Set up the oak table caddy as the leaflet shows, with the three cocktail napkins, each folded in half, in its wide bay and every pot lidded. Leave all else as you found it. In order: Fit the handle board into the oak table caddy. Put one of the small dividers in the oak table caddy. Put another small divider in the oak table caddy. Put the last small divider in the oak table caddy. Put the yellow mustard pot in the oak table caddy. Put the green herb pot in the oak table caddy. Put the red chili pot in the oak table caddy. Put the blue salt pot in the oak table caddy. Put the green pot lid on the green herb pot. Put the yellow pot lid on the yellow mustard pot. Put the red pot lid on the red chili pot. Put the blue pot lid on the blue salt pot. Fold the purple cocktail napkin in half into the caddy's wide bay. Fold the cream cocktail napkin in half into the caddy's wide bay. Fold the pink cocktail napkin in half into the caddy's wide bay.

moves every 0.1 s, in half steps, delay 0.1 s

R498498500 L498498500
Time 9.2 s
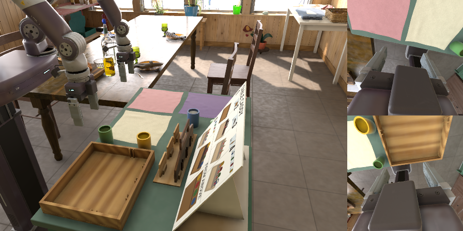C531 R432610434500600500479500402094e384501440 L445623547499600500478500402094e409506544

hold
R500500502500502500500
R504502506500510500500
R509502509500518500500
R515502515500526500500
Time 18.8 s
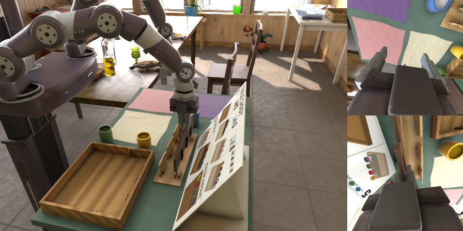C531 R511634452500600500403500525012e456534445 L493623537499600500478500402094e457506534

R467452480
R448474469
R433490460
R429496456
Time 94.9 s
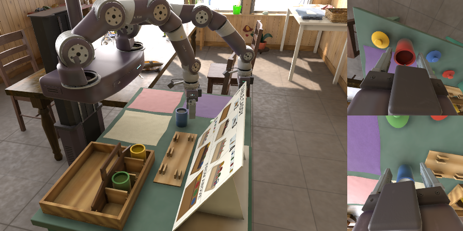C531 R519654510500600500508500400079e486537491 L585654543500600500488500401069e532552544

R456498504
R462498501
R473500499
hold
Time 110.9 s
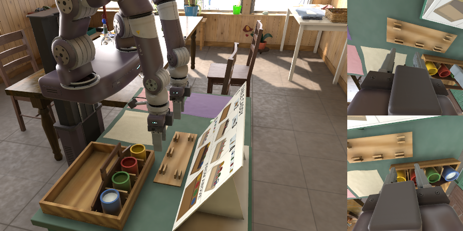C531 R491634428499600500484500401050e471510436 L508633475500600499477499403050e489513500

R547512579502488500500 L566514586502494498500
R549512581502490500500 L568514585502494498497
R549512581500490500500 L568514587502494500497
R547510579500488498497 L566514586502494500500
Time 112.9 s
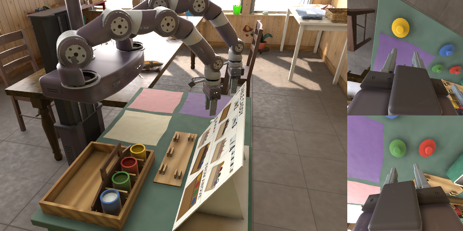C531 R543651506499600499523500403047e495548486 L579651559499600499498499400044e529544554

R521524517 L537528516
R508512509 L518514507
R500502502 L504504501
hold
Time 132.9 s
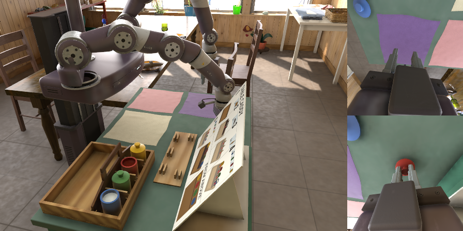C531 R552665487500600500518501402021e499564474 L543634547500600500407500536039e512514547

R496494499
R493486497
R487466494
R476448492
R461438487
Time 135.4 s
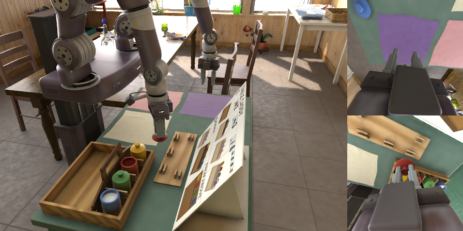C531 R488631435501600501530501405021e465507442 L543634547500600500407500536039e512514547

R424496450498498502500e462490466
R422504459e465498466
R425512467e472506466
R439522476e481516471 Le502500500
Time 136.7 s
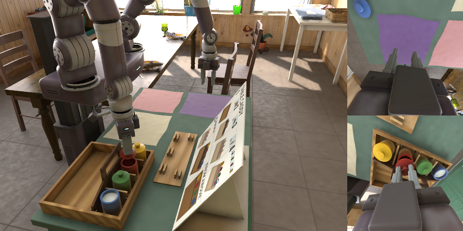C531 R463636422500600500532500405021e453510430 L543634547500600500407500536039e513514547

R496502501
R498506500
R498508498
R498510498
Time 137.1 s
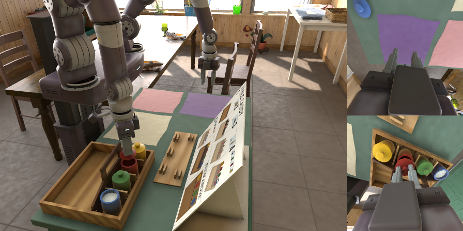C531 R463637422500600500532500405021e454511429 L543634547500600500407500536039e513514547

R498510498
R500510500
R498510500
R498510500
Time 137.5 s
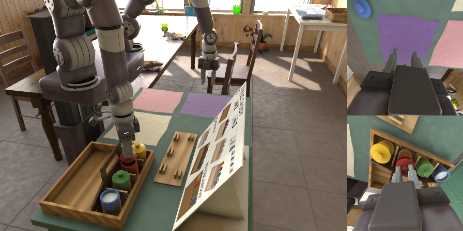C531 R463640421500600500532500405021e455513428 L543634547500600500407500536039e513514547

R498508500
R498508500
R498510500
R498510500
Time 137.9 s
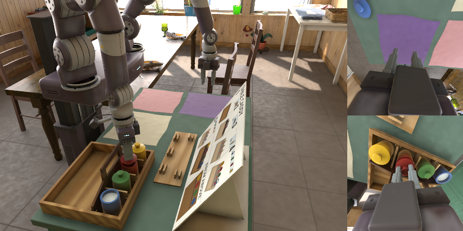C531 R463642421500600500532500405021e456515427 L543634547500600500407500536039e513514547

R498510500
R498510500
R498508500
R498508500
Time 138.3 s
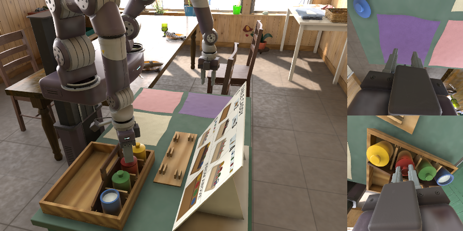C531 R463645421500600500532500405021e457517426 L543634547500600500407500536039e513514547

R498510500
R498508500
R498498500
hold
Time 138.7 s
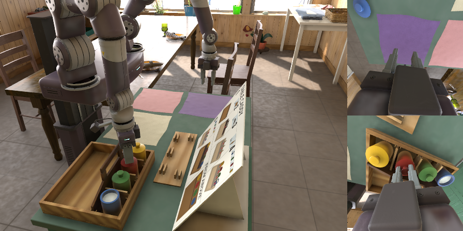C531 R463646421500600500532500405021e457519426 L543634547500600500407500536039e513514547

hold
hold
hold
hold
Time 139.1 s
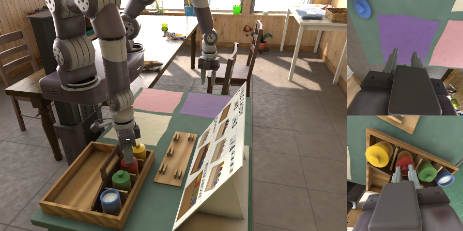C531 R463645421500600500532500405021e457518426 L543634547500600500407500536039e513514547

R498498500500500500511
hold
hold
hold
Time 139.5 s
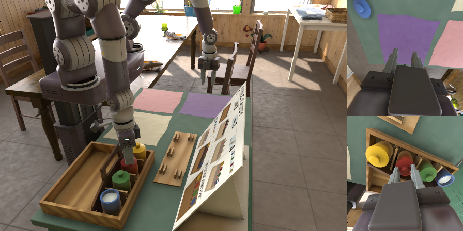C531 R463645421500600500532500405032e457518426 L543634547500600500407500536039e513514547

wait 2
R498494500e495498505
R500486500e488490512
R500462502e480468522
R505440503500498500500e480448524 Le502498500
R516436511
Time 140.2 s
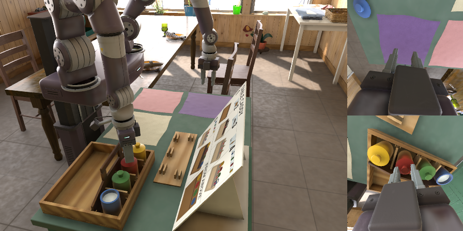C531 R463642421500600500532500405032e454515429 L543634547500600500407500536039e513514547

R532446521
R553464533500500500500
R569480545
R578492553
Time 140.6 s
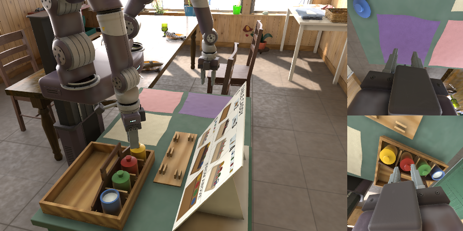C531 R470631425500600500533500406032e453506436 L543634547500600500407500536039e513514547

R581500557502502498500
R580506559502504498500
R578510559502506498503
R575514558502508498500
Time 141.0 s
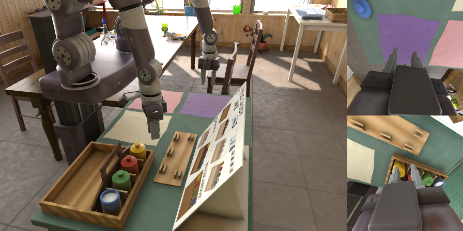C531 R487630437499600499532499405032e462508444 L543634547500600500407500536039e513514547

R573516556502508500500
R575516556502508498500
R577516557502508498503
R578516559502508498500
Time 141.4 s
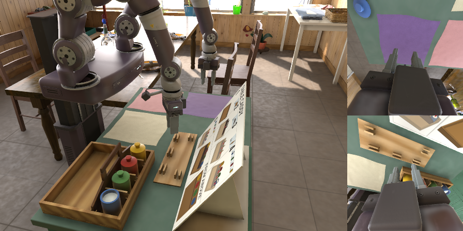C531 R503634448499600499526499403035e472513452 L543634547500600500407500536039e513514547

R578518559502508500500
R575518558502508498500
R575516558502508498503
R575516558502508498500
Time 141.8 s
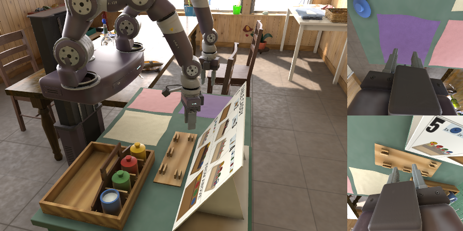C531 R519637460499600499521499402038e481521459 L543634547500600500407500536039e513514547

R573516554502508498500
R568514549502506498500
R558512542502506498500
R538508530
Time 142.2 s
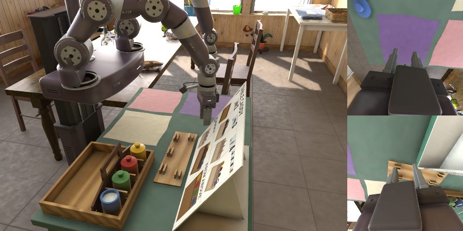C531 R534640472499600500515500401041e488530465 L543634547500600500407500536039e513514547

R519504515
R505502505
hold
R498500498
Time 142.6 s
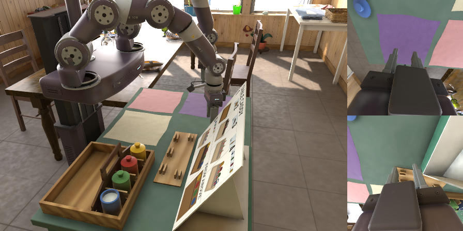C531 R540642476500600500514500401041e491534468 L543634547500600500407500536039e513514547

hold
hold
hold
B500504503
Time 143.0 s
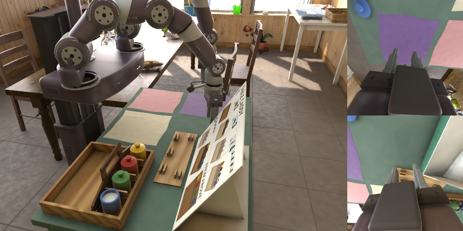C531 R540642476500600500514500401041e491535467 L543634547500600500407500536039e513514547

B500516511
B500531522
B500543531
B500547534
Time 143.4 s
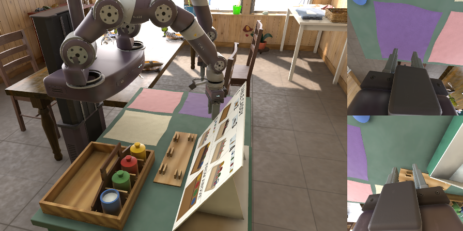C531 R543642487500600501518501402041e494535475 L544634559500600501405500532039e513514555

B500542530
B500530521
B499514510
hold
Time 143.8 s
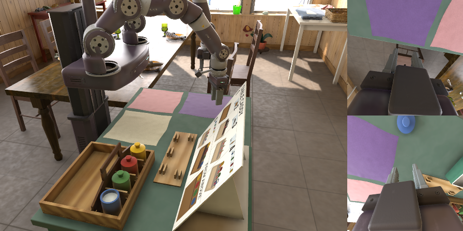C531 R550642515500600499526499403041e502535498 L545635586500600499403500525039e514514579

hold
hold
hold
R501498512498500500500
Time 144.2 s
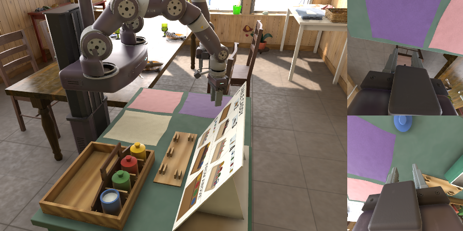C531 R549642512500600501525500403041e502535498 L544634583500600500403500525039e514514580

R498498504
hold
hold
hold
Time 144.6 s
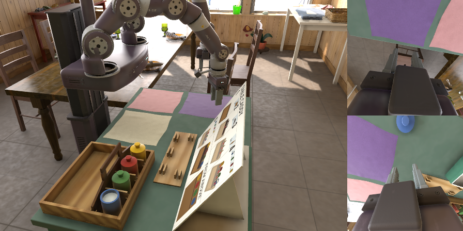C531 R549642513500600500525500403041e502535499 L544634584500600500403500525039e514514580

hold
R502500502
R508504500500500498500
R522514499502500496500
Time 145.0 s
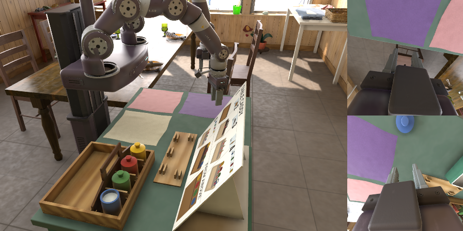C531 R550642513500600500525500403041e502535499 L544634584500600500403500525039e514514580

R538524498502500494500
R550530499502500492500
R558534501503500490500
R560536503503500490500
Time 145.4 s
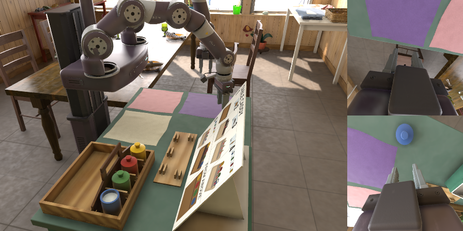C531 R559648513504600501525500403041e505542499 L544634584500600500403500525039e514514580

R560538503503502490500
R556540501502502492500
R548544501502500492497
R536546502502500494497
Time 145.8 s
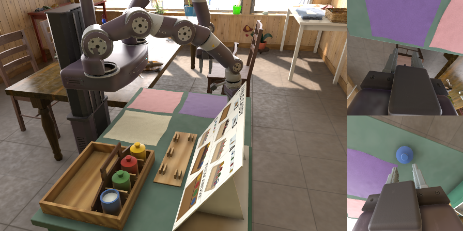C531 R571657514509600502525500403041e510557498 L544634584500600500403500525039e514514580

R526546503
R514532501
R504516500
R500504500
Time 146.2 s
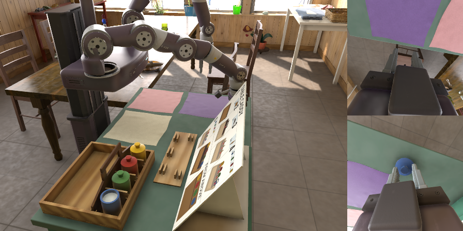C531 R576665514511599503525500403038e511572498 L544634584500600500403500525039e514514580

hold
hold
hold
R498498498500500498493
hold
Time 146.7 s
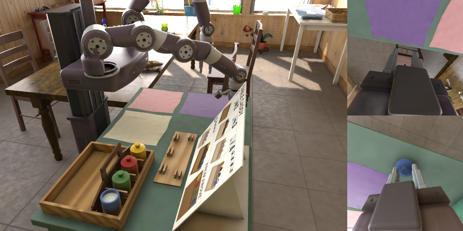C531 R576665515511599503525500403038e511574498 L544634584500600500403500525039e514514580

R496498498500500500493
hold
R498496498500500500493
hold
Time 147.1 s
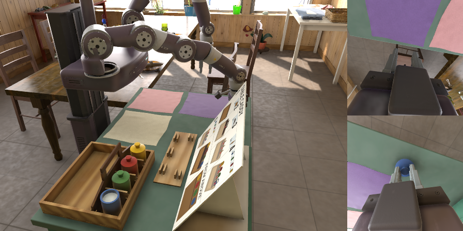C531 R576665515512599503525500403021e511573498 L544634584500600500403500525039e514514580

R498498498500500500493
hold
hold
hold
R494492498
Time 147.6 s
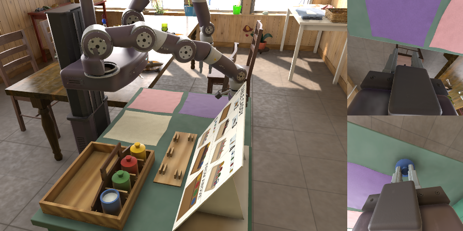C531 R576666514511599503525500403021e511574498 L544634584500600500403500525039e514514580

R492484498
R484464495
R471446490500502500500
R453438483500504500500
